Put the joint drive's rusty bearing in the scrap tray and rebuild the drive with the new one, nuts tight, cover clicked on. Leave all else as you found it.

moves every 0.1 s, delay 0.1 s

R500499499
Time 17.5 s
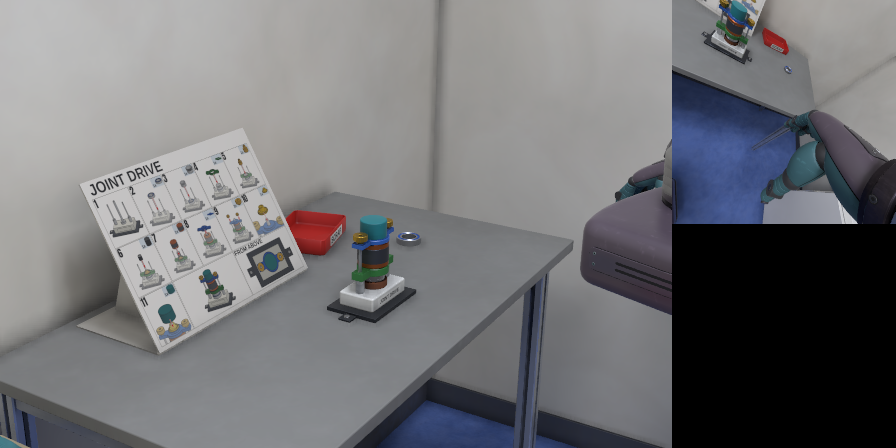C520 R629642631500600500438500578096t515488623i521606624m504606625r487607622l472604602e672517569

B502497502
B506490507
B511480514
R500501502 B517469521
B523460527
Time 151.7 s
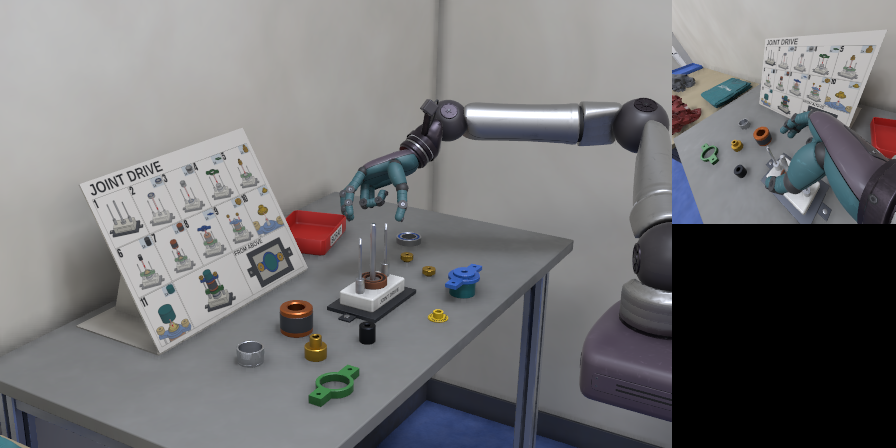C520 R516644655488568428401500517072t514503624i524590626m506590625r490541566l479539560e639612683

hold
Ri499501500m500499500
Rt500497500i497505500m499488498
Rt501491500i495511500m499468483
Rt500487499i493513498m500457461
Rt500488499i494510498m501468455
hold
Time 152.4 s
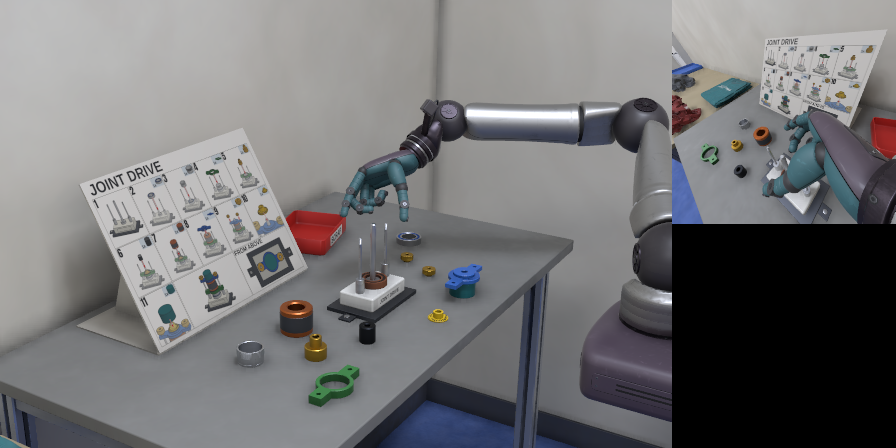C520 R516644655488568428401500517069t515493624i518602625m505550597r490541566l479539560e639612683

hold
Rm500499495
Rm500500498
R500501499t500513502i499489502
R500505499t501516502i500489502
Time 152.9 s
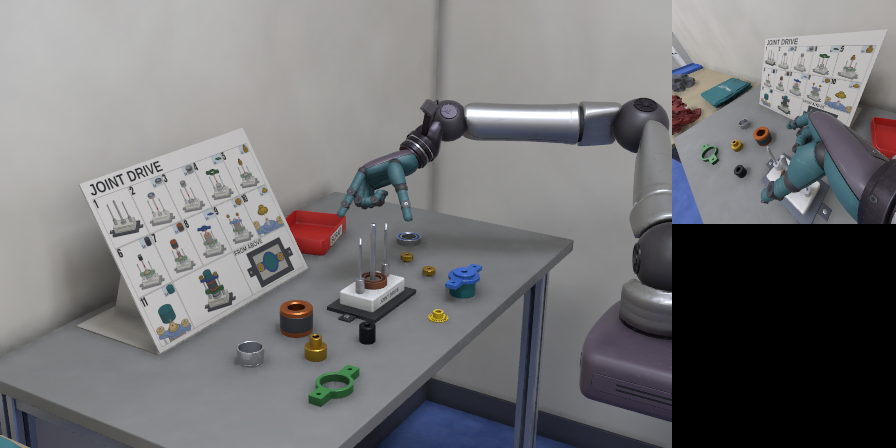C520 R516644655488568428401500517071t515489623i515605624m506544574r490541566l479539560e639612683

R500514499t500515501i500487501
R501525499t500501500i500498500e500516506
R501536499t500504500i500493500m500500498r500500499l500501499
R501545499t500502500i500497500m499500500r500499500l500501500
R501548499t500503500m500500501
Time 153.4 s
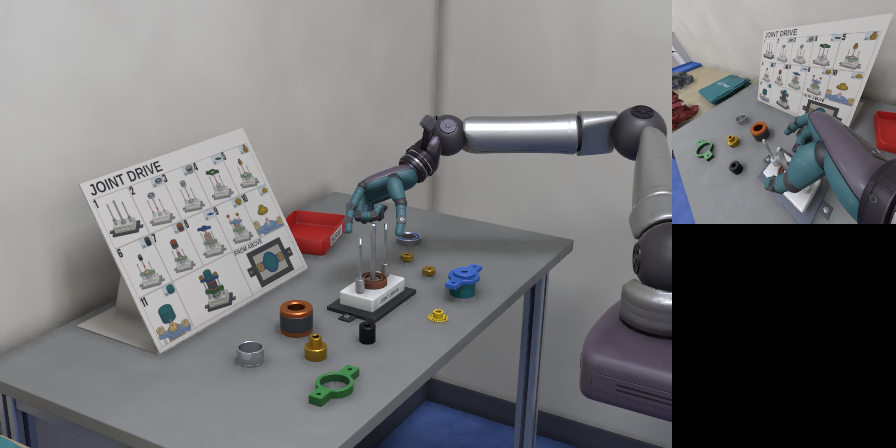C520 R516652655488568428401500517048t515504625i515590626m506544574r490541565l478539559e639616685

R501546499t500498500i500501500m500500501r500500501l500500501
R501539498t500502500i500496500m500500499r500500499l501500500
R501532499500501500500t500501500i500499500m500500499r500500501
R501524499i500498500r499500500
R501517500i500501500m500500501r500500501
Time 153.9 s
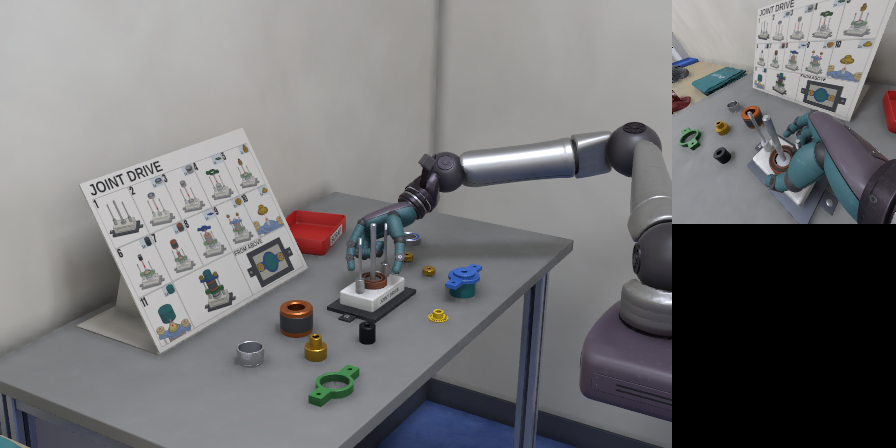C520 R516669655488568428401500517045t515506625i515587626m506544574r490540566l479540559e638624687

R501509499t500501500i500498500m500500501r500500499
R500504499t500506500i500493500m500500498r500501498l500500498
R500501499t501510500i501489500m500500497r500500497
Rt501510499i501490499m500500497r500500497l500500497
Rt500495499i500507499m500500502r500500502l500500501
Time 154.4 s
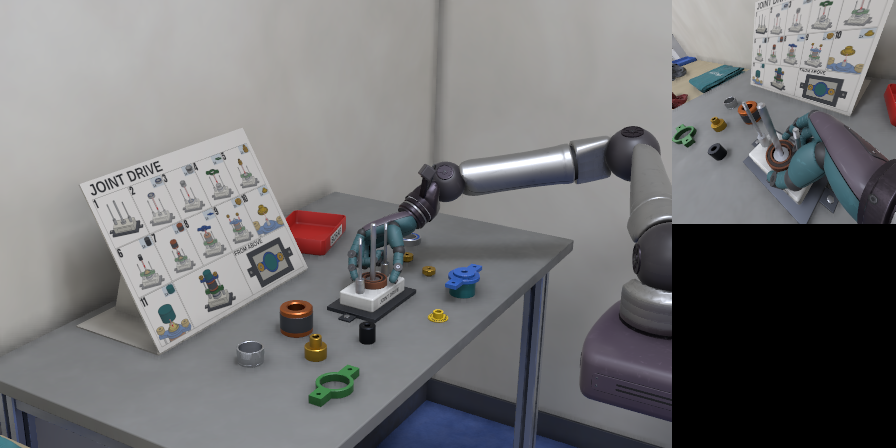C520 R516673655487568428402500517034t515513625i516579626m506544572r490540564l479540558e638626688

Ri499511500r500500502
Rt499491500i499511500
Rt500497500i500503500r500500501l500500501
Rt500513500i500489500
R501500499t500513500
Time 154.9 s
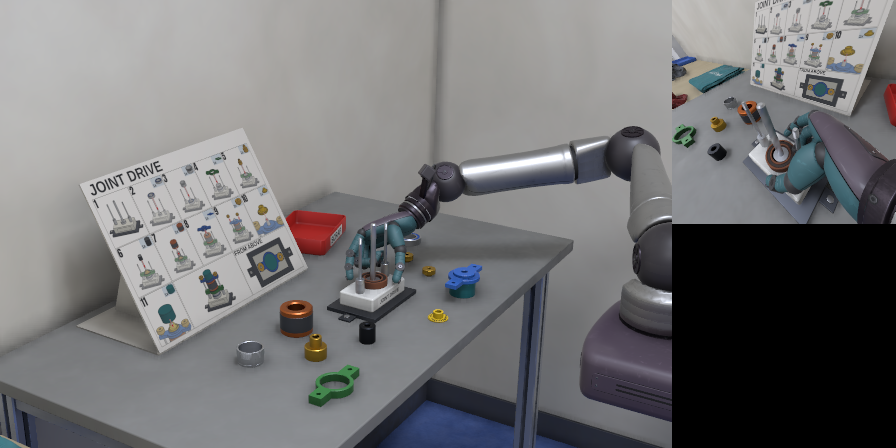C520 R516673655487568428402500517046t515506624i515589625m506544574r490540566l478540559e638626688

R501501499t500512500i500489500
Rt500499500i500499500
Rt501504499i501495499m500500498r500500498l501500499
Rt500510499i501489499m500500497r500500497l501500497
Rt500512498i501488498m500500497
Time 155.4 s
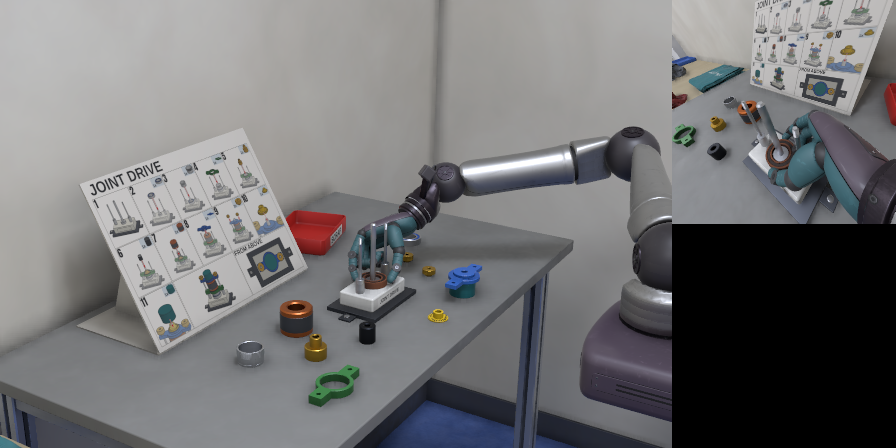C520 R516673655487568428402500517031t516515624i515579625m506544573r490540565l479540559e638627688

Rt500515498i501485498m500500497r500500497
R501496499t500516498m500500497r500500497l500500498
R501492499m500500497l500500498
R501481499m500500497r500500497l500501498e501492498
R501469499m500500497l501501498e502487497
R501456500m500500497r500501497l500501498
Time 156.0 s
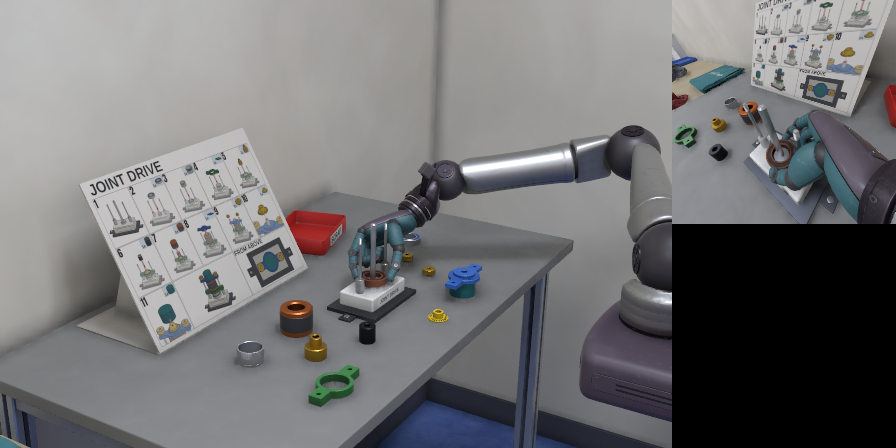C520 R516671655487568428401500517029t515517624i515578625m506544568r490540560l479540555e638626687

R500445500
R500441500t502515498m500500497r500501498l500500498
R500443499
R500451500
R499459502500501500500m500501499r499501499l500501499e498483493
